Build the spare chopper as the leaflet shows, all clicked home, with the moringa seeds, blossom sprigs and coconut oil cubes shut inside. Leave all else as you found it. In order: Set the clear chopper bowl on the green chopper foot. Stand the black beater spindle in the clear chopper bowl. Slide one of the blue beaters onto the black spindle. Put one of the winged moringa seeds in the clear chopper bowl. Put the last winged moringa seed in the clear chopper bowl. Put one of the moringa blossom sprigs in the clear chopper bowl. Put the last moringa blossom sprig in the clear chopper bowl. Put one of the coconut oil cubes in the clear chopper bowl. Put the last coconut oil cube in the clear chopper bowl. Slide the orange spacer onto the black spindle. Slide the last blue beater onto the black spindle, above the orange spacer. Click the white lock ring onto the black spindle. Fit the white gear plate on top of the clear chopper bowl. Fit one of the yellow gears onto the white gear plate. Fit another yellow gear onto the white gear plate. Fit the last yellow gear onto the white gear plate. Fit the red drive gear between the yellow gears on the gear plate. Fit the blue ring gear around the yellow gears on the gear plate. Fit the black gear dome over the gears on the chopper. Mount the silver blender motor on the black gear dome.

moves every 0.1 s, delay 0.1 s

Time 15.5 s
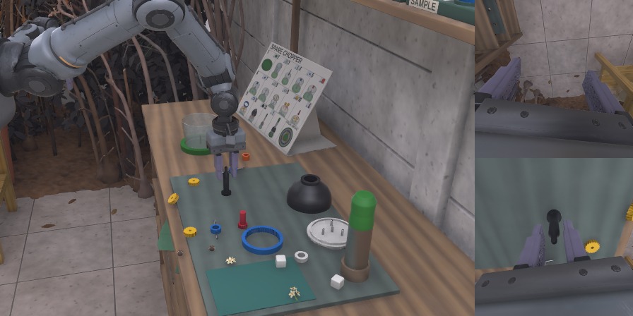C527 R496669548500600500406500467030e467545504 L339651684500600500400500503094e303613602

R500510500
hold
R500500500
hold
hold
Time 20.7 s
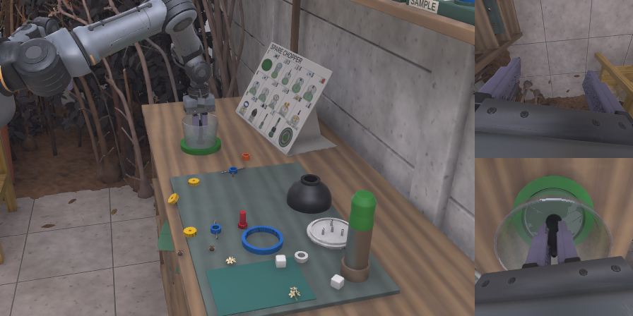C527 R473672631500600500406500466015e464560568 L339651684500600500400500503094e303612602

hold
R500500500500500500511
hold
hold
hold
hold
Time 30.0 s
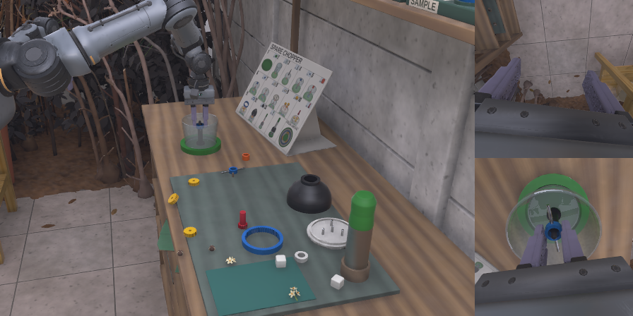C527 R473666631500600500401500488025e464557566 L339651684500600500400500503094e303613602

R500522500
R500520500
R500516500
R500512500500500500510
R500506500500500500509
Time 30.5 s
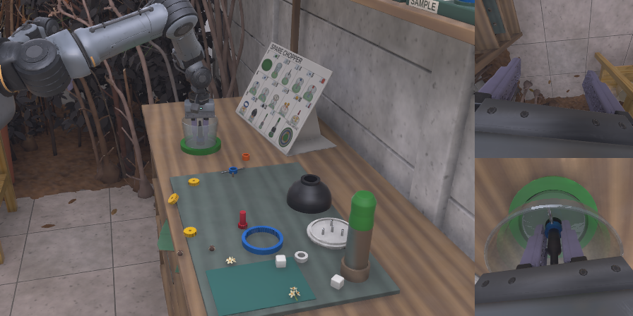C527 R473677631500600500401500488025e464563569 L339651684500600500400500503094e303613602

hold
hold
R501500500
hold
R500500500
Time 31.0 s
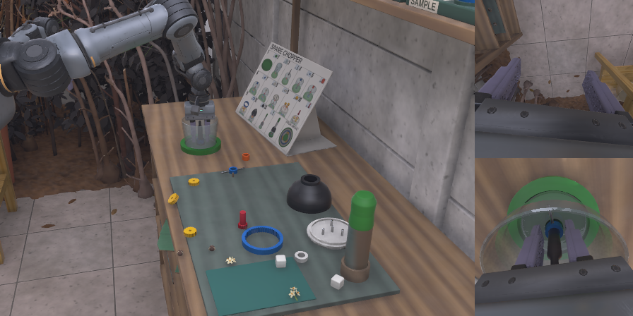C527 R473677631500600500401500489034e464563570 L339651684500600500400500503094e303613602

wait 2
R500489500
R500477500
R500464501
R499457500500499500489
R501458498
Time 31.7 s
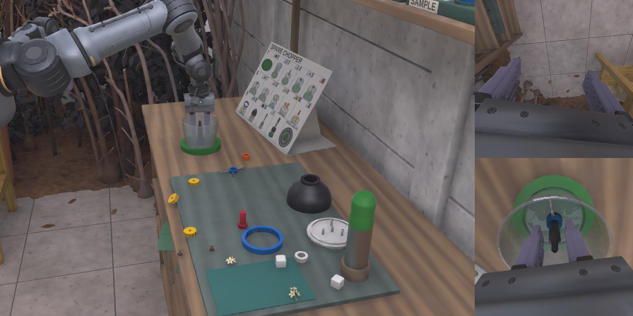C527 R473665631500600501401500488034e465556565 L339651684500600500400500503094e303613602

R504467493499498500500
R510480483499495500500
R517491473500491500500
R522498462500488500500
R524500455500485500500
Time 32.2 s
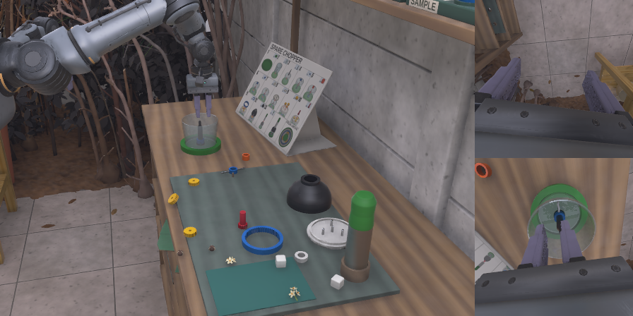C527 R478653622500600501402500478023e469553551 L339651684500600500400500503094e303613602

R523502453500484500500e513505457
R520504454499484500500
R518503453499484500500
R517504450500484500500e497486462
R516504448500484500500
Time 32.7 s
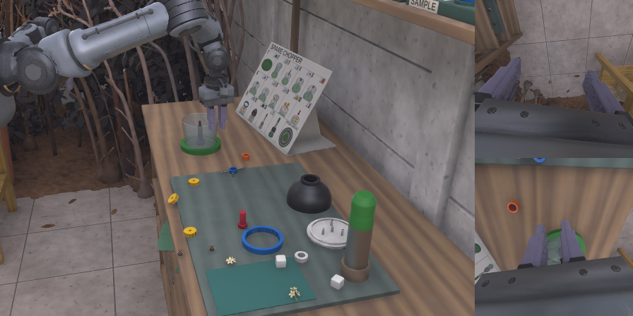C527 R489654599499600500412500452023e474554532 L339651684500600500400500502094e303613602

R514504447499483500500
R511504446500483500500
R508503446500483500500
R505503446500482499500
R502504447500482500500
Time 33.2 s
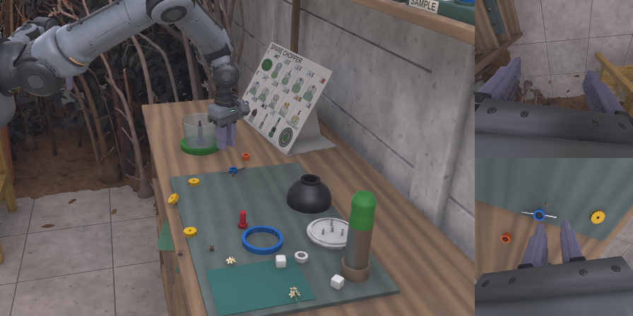C527 R496656570499600500432500427023e467542515 L339651684500600500400500503094e303613602

R499504446499483500500
R497503446499482500500
R494503447500482500500
R491504448500483500500
R488504448500483500500
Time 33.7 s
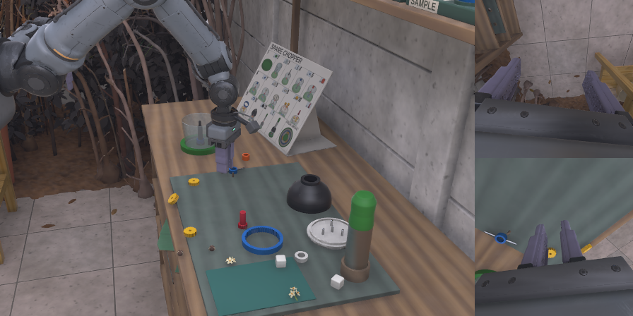C527 R495658540500600500461500408023e458532503 L339651684500600500400500503094e303613602

R485503449500483500500
R483503450500483500500
R481504451500483500500
R478504451500483500500e487488500
R476504452500484500500e493486515
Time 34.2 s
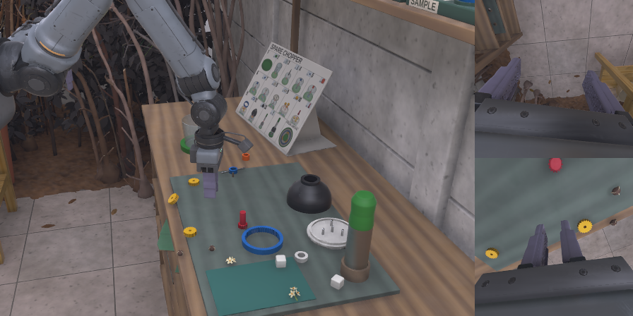C527 R486660509500600500496500400023e447525496 L339651684500600500400500503094e303613602

R476503454500485500500e498490518
R475504456500485500500e503495518
R478507465500488500500e511502520
R483509474500491500500e518509519
R490512485500495500500e520513515
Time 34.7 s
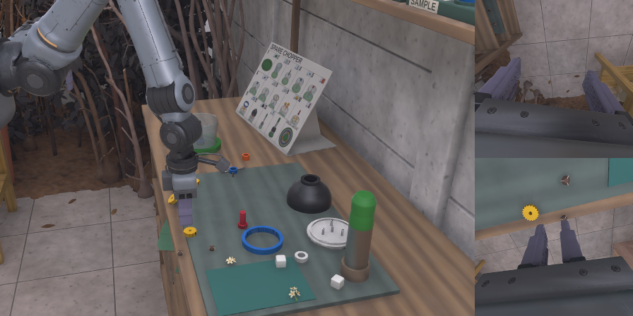C527 R474663488500600500520500402023e449522504 L339651684500600500400500503094e303613602

R496514493500498500500e519515512
R499510498e512511507
hold
hold
R500508501
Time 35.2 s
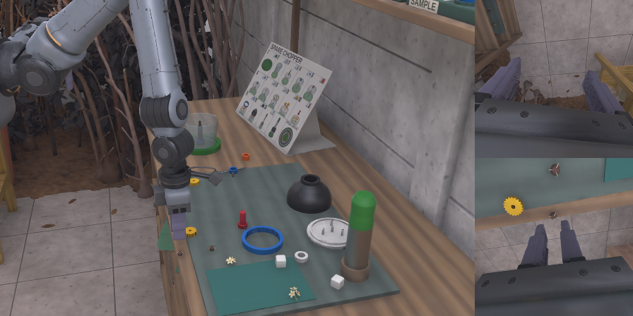C527 R471668483500600500525500403023e456528510 L339651684500600500400500503094e303613602

R501516501
R501524501
R501527500
R500523501
R500515501499500500487
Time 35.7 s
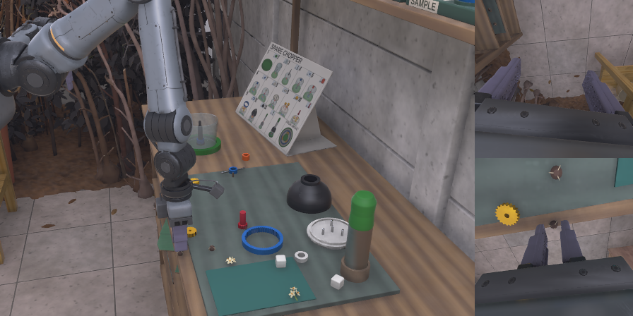C527 R471679484500600501525501403023e463538507 L339651684500600500400500503094e303613602

R500507500
R500503500
hold
R500500500
hold
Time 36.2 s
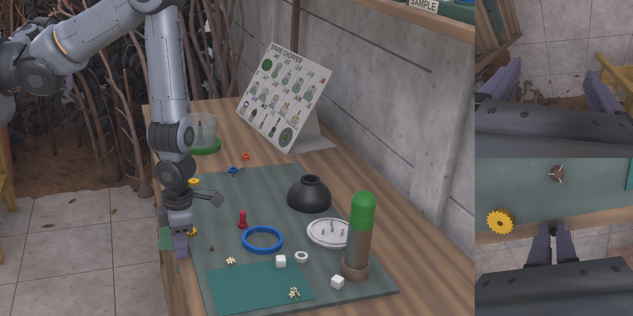C527 R472682484500600500525500403013e464540507 L339651684500600500400500503094e303613602

R500500500500500500497
R500500500500500500497
R500500500500500500497
R500500500500500500497
R500500500500500500497
R500500500500500500506
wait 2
R500489500
R500478502
R503475508
R505479518
R509484532500501500500
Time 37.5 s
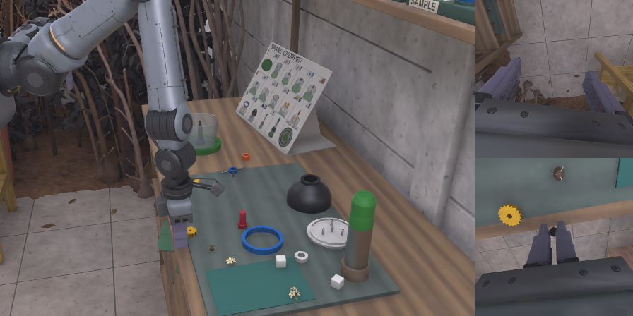C527 R472674485500600500525500403013e460533509 L339651684500600500400500503094e303613602

R511489545
R512492551500501500500
R511492553500502501500
R510491554
R509491554500501500500
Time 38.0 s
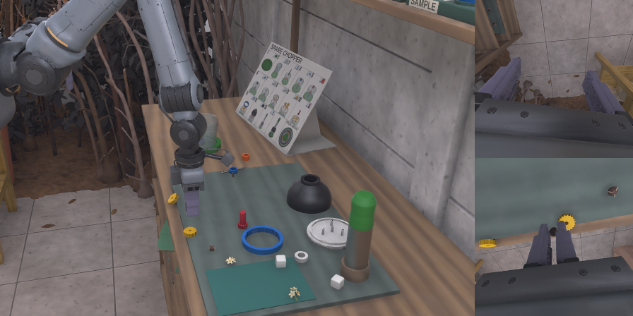C527 R478667512499600499523500403013e455525520 L339651684500600500400500503094e303613602

R507492555500502499500
R505492555501502500500
R504492555501501500500
R503491555500501500500
R500492555500502500500e504504506
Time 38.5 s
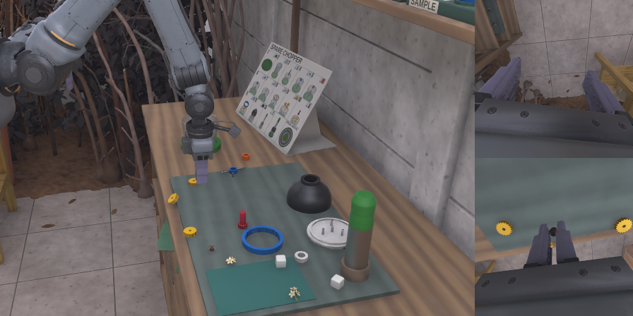C527 R481663540500600500520500402013e453523525 L339651684500600500400500503094e303613602

R500492554e511512494
R498492554501501500500e514515495
R497491555501501500500e512513509
R494491555500502500500
R493492554
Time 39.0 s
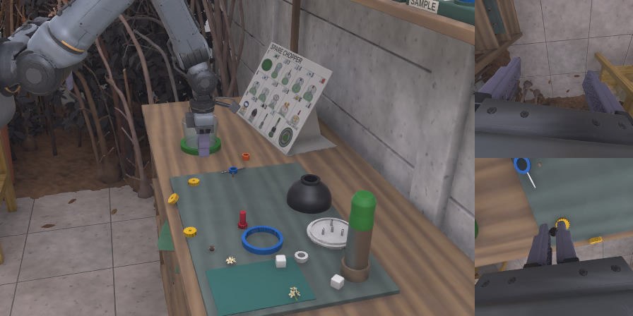C527 R480658570499600500518500402013e458528528 L339651684500600500400500503094e303612602

R492492554500501500500
R490491554501501500500e500508532
R488491555501502500500
R487492554
R486494553500501500500
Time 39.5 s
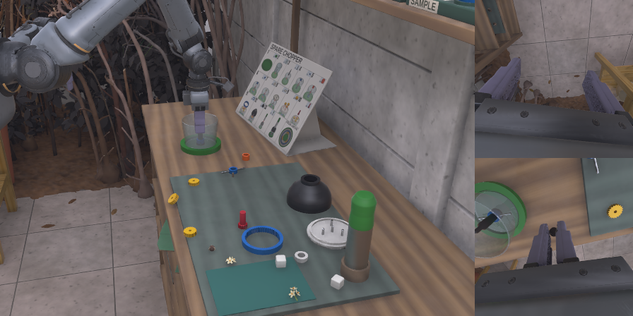C527 R474653603499600500514500401013e459534548 L339651684500600500400500503094e303613602

R485496553500501500500
R485500547501501500500e493512534
R487502539501501500500e495513527
R491506525e496511520
R495510514e497508514
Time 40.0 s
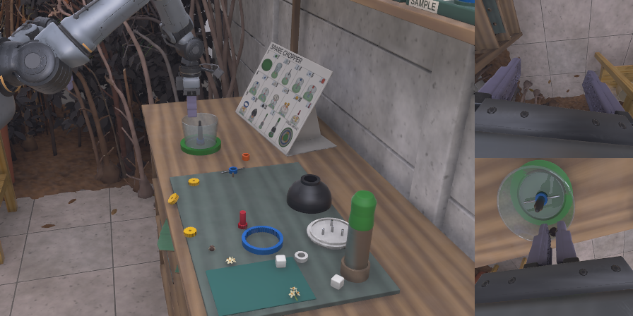C527 R466652628500600500512500401013e455540565 L339651684500600500400500503094e303613602

R498507505e500505506
R500502501
hold
hold
R501510500
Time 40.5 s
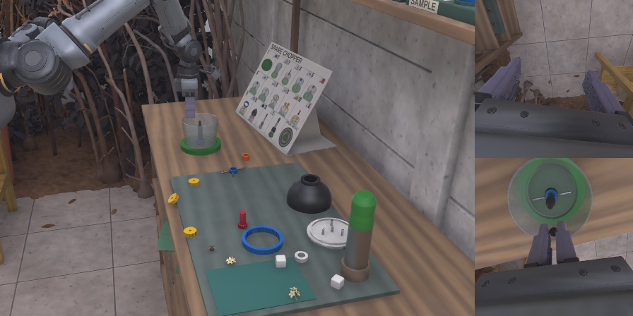C527 R465655630500600500512500401013e455541567 L339651684500600500400500503094e303613602

R501521500
R501533500500501500500
R500538501
R500537500
R500529500
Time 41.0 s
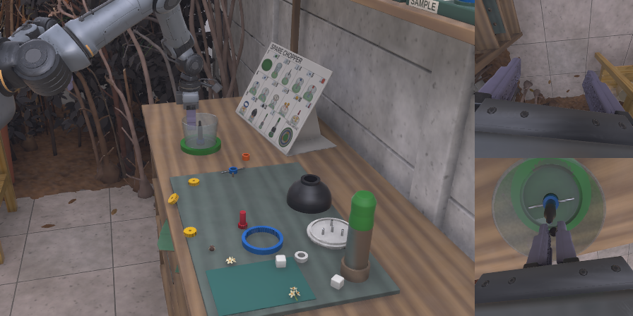C527 R466670630500600500511500401013e457551573 L339651684500600500400500503094e303613602

R500520500
R500513500500500500510
R500506500500500500507
R500502500
hold
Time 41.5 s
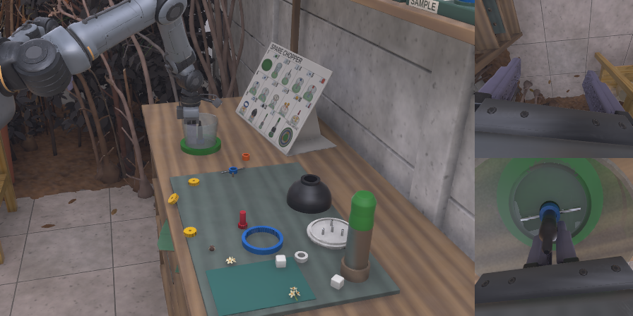C527 R466678630500600500511500401021e457555575 L339651684500600500400500503094e303613602

hold
hold
hold
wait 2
R500489500
R500476500
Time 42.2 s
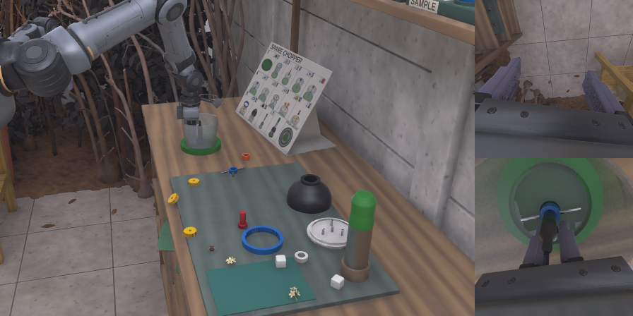C527 R466678630500600500511500401020e457555575 L339651684500600500400500503094e303613602

R500462501
R500454500500500500503
R501457497
R503466493
R509479482
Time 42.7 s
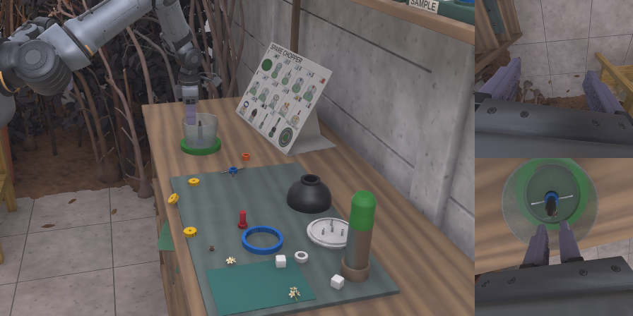C527 R466657629500600501511501401020e456542565 L339651684500600500400500503094e303613602

R515490470
R519498459e511492467
R521500453
R521501450
R519502449
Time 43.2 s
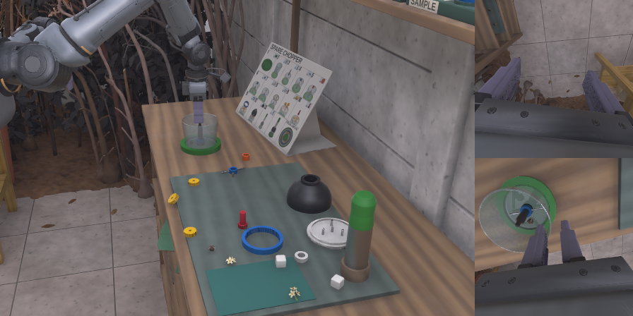C527 R474653612500600501511501401023e461538550 L339651684500600500400500503094e303613602

R518503448
R517504448e498490467
R516503447499500500500
R515502447
R513503447
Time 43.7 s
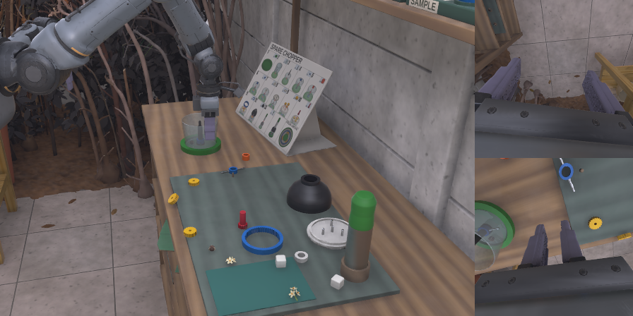C527 R484654583500600500511500401023e463534530 L339651684500600500400500503094e303613602

R512503446
R510503445
R509503446
R507503446
R506503445e488491484
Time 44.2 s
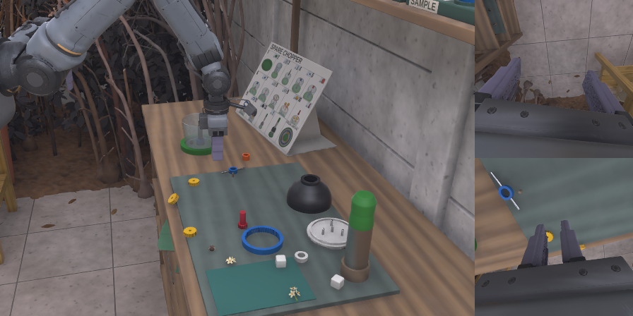C527 R491656553499600500511500401023e458528515 L339651684500600500400500503094e303612602

R504503445
R502502445
R501502445
R500503445
R498503446
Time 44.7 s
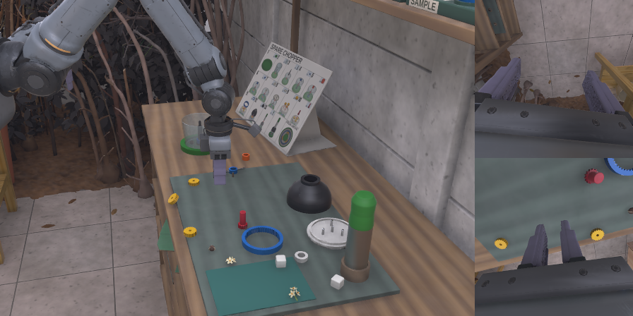C527 R493657523500600500511500401023e452525505 L339651684500600500400500503094e303613602

R497503446
R496503446
R494503449e499500498
R495506458e507501512
R496509469e513506515
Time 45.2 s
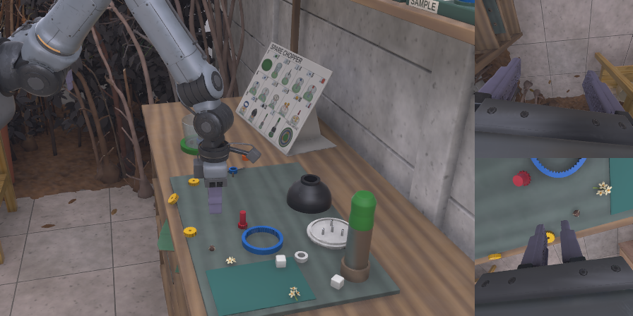C527 R491659491500600500511500401023e450525500 L339651684500600500400500503094e303613602

R497513482e515509512
R499514492e513510506
R499509498
hold
R500500501
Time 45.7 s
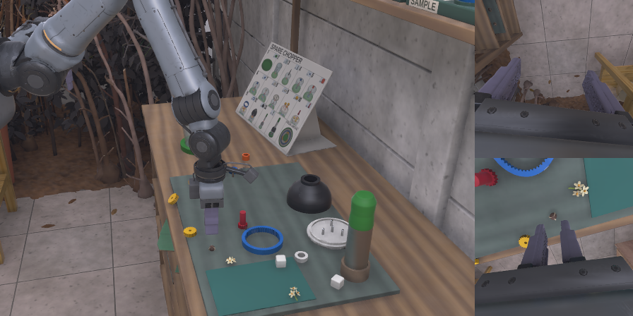C527 R490665484499600500511500401023e455529503 L339651684500600500400500503094e303612602

hold
R500501500
R500508500
R500515501
R501523502
